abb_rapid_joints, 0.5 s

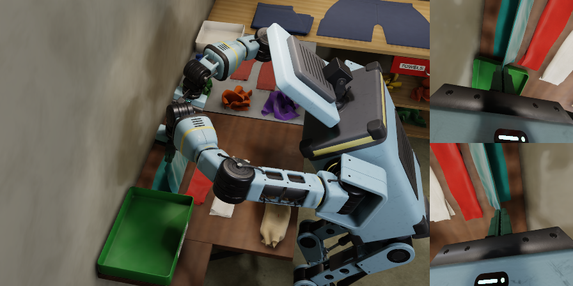R joints 138 20 -101 77 -81 78 -34, 626 -84 174, 22 9 -97, 98 -1 22, 2. L joints 137 24 -100 79 -83 80 -35, 627 114 174, 22 -6 -97, -98 -1 -22, 2. Torso joints 352. Base. Camera 260 1348 1387, 13 -74 -67, -98 -20 3
T_ROB_R: MoveAbsJ [137.8,20.1,-100.6,77.2,-81.0,78.0,-33.7], vmax, fine, tool0;
T_ROB_R: g_MoveTo 1.8;
T_ROB_L: MoveAbsJ [137.5,23.6,-99.9,79.1,-82.7,79.7,-35.0], vmax, fine, tool0;
T_ROB_L: g_MoveTo 1.9;
Set_torso [352.2];
Set_base [0.0,0.0,0.0];

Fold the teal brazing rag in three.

T_ROB_R: MoveAbsJ [133.3,18.3,-103.7,73.6,-90.3,68.2,-33.5], vmax, fine, tool0;
T_ROB_R: g_MoveTo 0.0;
T_ROB_L: MoveAbsJ [133.4,21.8,-103.7,75.4,-91.0,69.1,-35.1], vmax, fine, tool0;
T_ROB_L: g_MoveTo 0.0;
Set_torso [353.3];
